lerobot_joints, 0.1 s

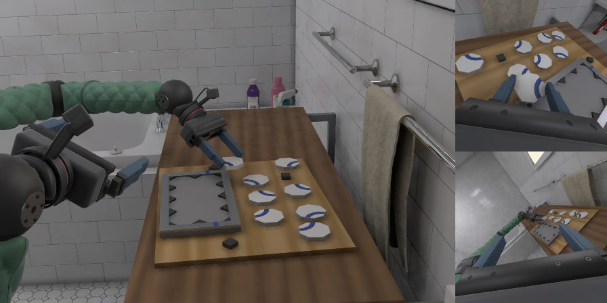R joints 46 24 -14 125 -83 70 12, 629 -50 1151, 8 99 -10, 91 -11 -41, 110. L joints -23 80 27 123 -98 45 2, 678 502 919, 72 -37 -59, -46 -89 0, 60. Torso joints 511. Base. Camera 950 -694 1404, -21 91 -36, 98 21 -4
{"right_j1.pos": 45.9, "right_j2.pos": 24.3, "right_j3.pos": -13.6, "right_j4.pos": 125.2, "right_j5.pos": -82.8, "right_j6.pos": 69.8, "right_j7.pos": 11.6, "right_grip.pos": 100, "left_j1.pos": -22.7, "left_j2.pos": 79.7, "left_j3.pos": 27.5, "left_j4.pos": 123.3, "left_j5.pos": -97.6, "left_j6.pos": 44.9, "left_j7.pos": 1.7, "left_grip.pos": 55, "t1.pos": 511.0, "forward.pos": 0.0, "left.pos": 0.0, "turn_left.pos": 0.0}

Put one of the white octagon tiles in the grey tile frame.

{"right_j1.pos": 45.8, "right_j2.pos": 24.3, "right_j3.pos": -13.6, "right_j4.pos": 125.2, "right_j5.pos": -82.9, "right_j6.pos": 69.8, "right_j7.pos": 11.5, "right_grip.pos": 100, "left_j1.pos": -23.1, "left_j2.pos": 81.8, "left_j3.pos": 25.3, "left_j4.pos": 128.5, "left_j5.pos": -103.9, "left_j6.pos": 42.8, "left_j7.pos": 10.9, "left_grip.pos": 47, "t1.pos": 512.1, "forward.pos": 0.0, "left.pos": 0.0, "turn_left.pos": 0.0}
